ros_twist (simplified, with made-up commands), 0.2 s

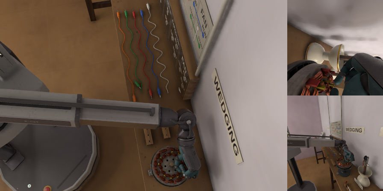R 728 297 141, -1 -75 -66, 100 -5 4, 0, tips 17 35 104, 19 59 104, 7 34 80, -8 30 72, -18 31 63. Base. Camera 694 116 1342, -22 27 -94, 77 64 0

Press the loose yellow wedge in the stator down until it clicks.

twist: {linear: {x: 0.000, y: 0.001, z: 0.014}, angular: {x: 0.03, y: 0.00, z: 0.00}}
gripper: {position: 0.000}
thumb: {thumb_x: 0.000, thumb_y: 0.000, thumb_z: 0.000}
index: {index_x: 0.000, index_y: 0.000, index_z: 0.000}
middle: {middle_x: -0.002, middle_y: 0.002, middle_z: 0.006}
ring: {ring_x: 0.000, ring_y: 0.002, ring_z: 0.008}
little: {little_x: 0.001, little_y: 0.000, little_z: 0.007}
cmd_vel: {linear: {x: 0.000, y: 0.000}, angular: {z: 0.00}}
